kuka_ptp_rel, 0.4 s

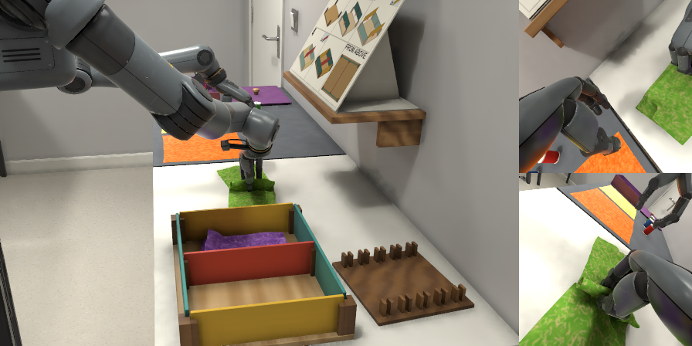R joints 44 9 -63 59 65 -40 -32, 544 108 836, 0 2 -100, 24 97 2, 0, tips 17 36 123, 24 51 124, 6 51 124, -13 47 121. L joints 12 29 -7 90 41 -62 -17, 599 317 934, 0 0 -100, -91 41 0, 50, tips 17 -13 124, 27 -80 125, 6 -80 124, -16 -80 121. Torso joints 818. Base. Camera 39 -1104 1416, 37 84 -38, 91 -40 0

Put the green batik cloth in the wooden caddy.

R: PTP_REL {A1 0.75, A2 4.92, A3 -0.46, A4 9.83, A5 -2.56, A6 -3.25, A7 7.17}
R: SET_index({index_x -1.0, index_y -0.9, index_z 0.3})
L: PTP_REL {A1 -0.17, A2 0.05, A3 0.07, A4 0.32, A5 -0.01, A6 -0.10, A7 0.07}
